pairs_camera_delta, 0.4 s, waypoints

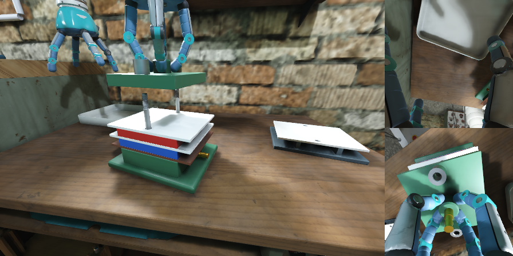R -49 -102 233, 0 93 38, -13 -37 92, 22, tips 0 -18 123, 18 0 123, 0 18 123, -18 0 123. L -283 -163 396, -1 93 37, 64 -28 72, 126, tips 0 73 123, 94 0 110, 0 -72 123, -95 0 109. Base. Head 10 22. Camera 170, 0 -93 -38

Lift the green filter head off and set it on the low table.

R: position x=+108 y=-22 z=+80 rotation rx=-0.1 ry=+0.7 rz=-0.2 grip=-15 thumb thumb_x=+0 thumb_y=+15 thumb_z=-8 index index_x=-19 index_y=+0 index_z=-11 middle middle_x=+0 middle_y=-21 middle_z=-12 ring ring_x=+20 ring_y=+0 ring_z=-12 | L: position x=+127 y=+39 z=-85 thumb thumb_x=+0 thumb_y=+0 thumb_z=+0 index index_x=+2 index_y=+0 index_z=-2 middle middle_x=+0 middle_y=+0 middle_z=+0 ring ring_x=-1 ring_y=+0 ring_z=-1
